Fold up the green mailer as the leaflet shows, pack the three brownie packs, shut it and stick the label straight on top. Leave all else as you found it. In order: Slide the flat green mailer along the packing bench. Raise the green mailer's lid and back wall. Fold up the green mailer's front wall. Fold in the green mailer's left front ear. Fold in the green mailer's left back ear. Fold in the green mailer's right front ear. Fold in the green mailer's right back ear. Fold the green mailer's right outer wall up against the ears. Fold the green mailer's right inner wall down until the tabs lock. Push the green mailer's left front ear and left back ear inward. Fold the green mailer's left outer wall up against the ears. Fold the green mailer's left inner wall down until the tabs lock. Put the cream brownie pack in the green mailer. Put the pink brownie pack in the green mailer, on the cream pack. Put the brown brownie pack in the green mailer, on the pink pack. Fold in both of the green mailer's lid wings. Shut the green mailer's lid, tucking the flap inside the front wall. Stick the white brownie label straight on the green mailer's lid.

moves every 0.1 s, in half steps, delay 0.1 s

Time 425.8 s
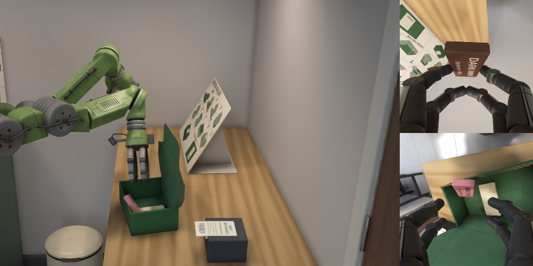C522 R464687602511586450502550586070t518457647i518543646m482543646r482457646e407628574 L443650698517569570403500523042t518528647i518470647m482494640r482506641e374650626

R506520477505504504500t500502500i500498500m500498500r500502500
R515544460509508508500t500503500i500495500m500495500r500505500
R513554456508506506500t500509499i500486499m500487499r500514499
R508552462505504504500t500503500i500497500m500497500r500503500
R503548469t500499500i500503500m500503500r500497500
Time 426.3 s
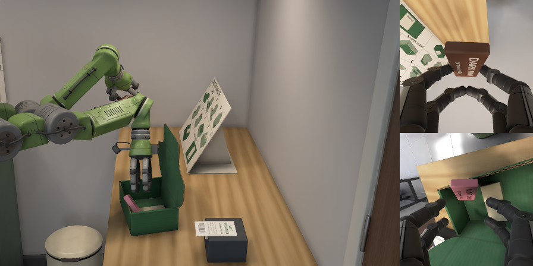C522 R466695596506588453503547588060t518461647i518537646m482537646r482463646e409633569 L443650697517569570403500523042t518528647i518470647m482494640r482506641e374650626

R501542474
R498534480
R498526483t500499500
R501512490
R498504493
